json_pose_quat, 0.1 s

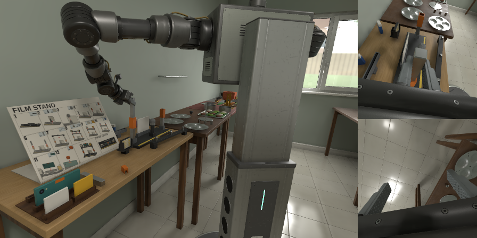R 544 -250 369, 0 0 -100, 0 100 0, 110. L 328 504 244, 72 -48 -50, -55 -83 -1, 19. Camera -754 397 417, 96 -14 -23, -13 -99 4
{"right": {"position": [0.544, -0.250, 0.369], "rotation": [0.000, 0.000, -1.000, 0.000], "gripper": 0.110}, "left": {"position": [0.328, 0.504, 0.244], "rotation": [0.142, 0.828, -0.251, 0.481], "gripper": 0.019}}

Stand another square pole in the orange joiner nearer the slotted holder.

{"left": {"position": [0.328, 0.504, 0.238], "gripper": 0.000}}
